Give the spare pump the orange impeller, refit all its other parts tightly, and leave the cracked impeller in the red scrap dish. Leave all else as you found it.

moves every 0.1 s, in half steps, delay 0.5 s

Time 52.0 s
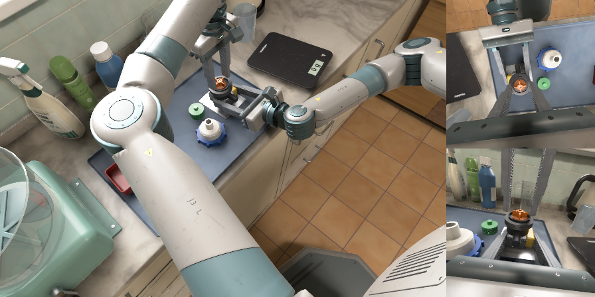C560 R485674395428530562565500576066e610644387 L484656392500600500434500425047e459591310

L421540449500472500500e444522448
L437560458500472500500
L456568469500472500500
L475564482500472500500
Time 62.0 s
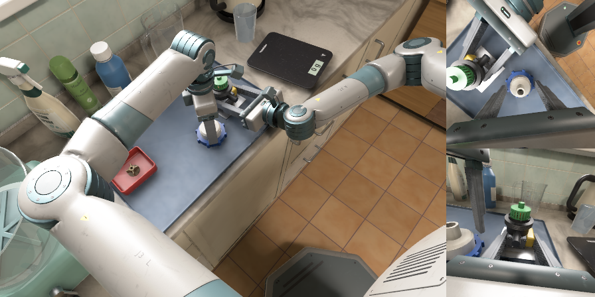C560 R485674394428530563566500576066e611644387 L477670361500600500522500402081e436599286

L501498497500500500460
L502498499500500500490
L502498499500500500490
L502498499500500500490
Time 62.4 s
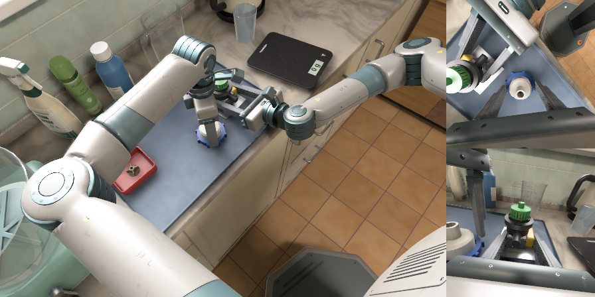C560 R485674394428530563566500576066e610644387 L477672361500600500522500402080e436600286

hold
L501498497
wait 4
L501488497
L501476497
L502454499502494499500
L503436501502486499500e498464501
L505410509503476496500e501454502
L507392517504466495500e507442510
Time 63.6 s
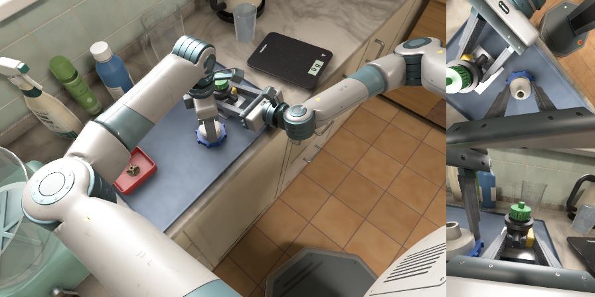C560 R485674394428530563566500576066e610644387 L477672361500600500522500402057e436600286

L511380537504462495500
L515380555503458494500
L521394579503458494500
L525412600503458494500
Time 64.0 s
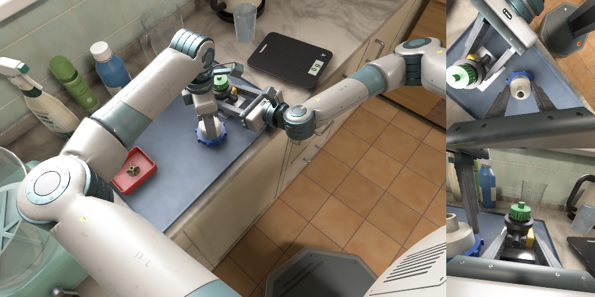C560 R485674394428530563566500576066e610644387 L477665361500600501526501404057e436595286

L529446611503458494500
L529478611506460495500
L523518587504466495500
L514546556505472497500
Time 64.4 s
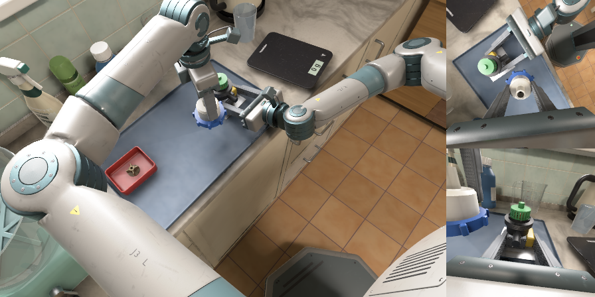C560 R485674394428530563566500575066e610644387 L478647368503600503546501411057e440586291

L505560527e516532518
L502558508
L501544502
L501532497
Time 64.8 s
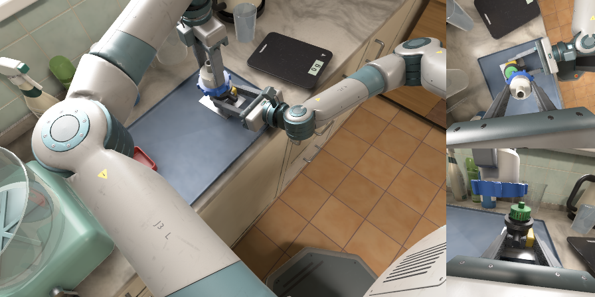C560 R485674394428530562565500576066e610644387 L482639385506600505565500424057e452583303

L501518497
hold
hold
hold
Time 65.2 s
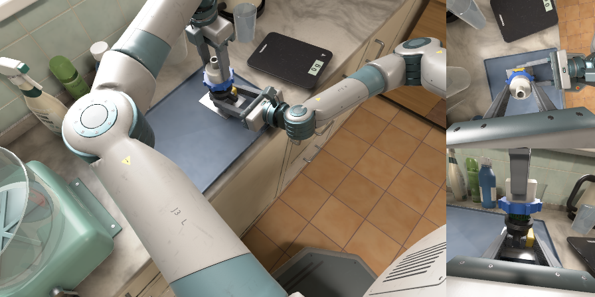C560 R485674394428530562565500576066e611644387 L483647391507600507572500431057e453587305

L500502496
L499506494
L497508495
L500508496
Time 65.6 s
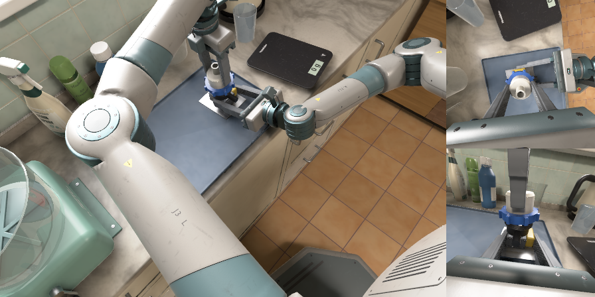C560 R485674394428530562565500576066e610644387 L484651391507600507572500431057e453589305

L503506501
L506504503498500501500
L508502503496500505500
L508502503492498506500
L505502502491498509500
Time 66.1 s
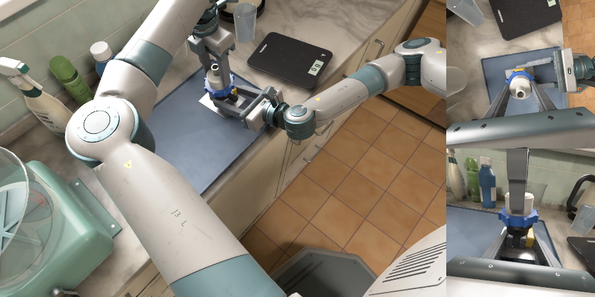C560 R485674394428530562565500576066e610644387 L483652391507600507572500431057e453590304

L503500501489500510500
L501502497493500508500
L500502496
L497500495499500503500
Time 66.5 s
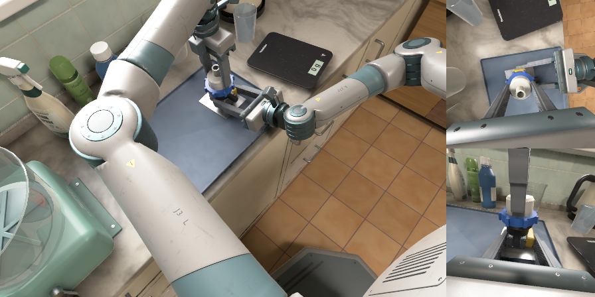C560 R485674394428530562565500576066e610644387 L484654391506600506572500431057e455590306

hold
hold
hold
L500498496500500500540
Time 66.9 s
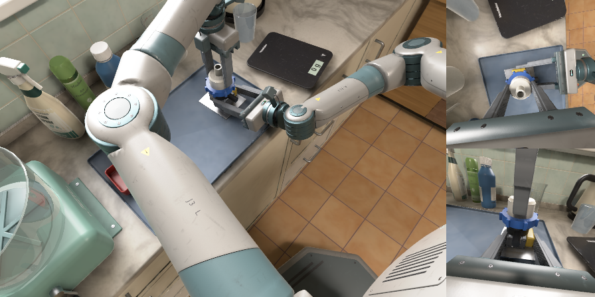C560 R485674395428530562565500576066e610644387 L484654392501600500572500431056e459589309

L500498496500500500540
L500498496500500500540
L501498497500500500515
hold
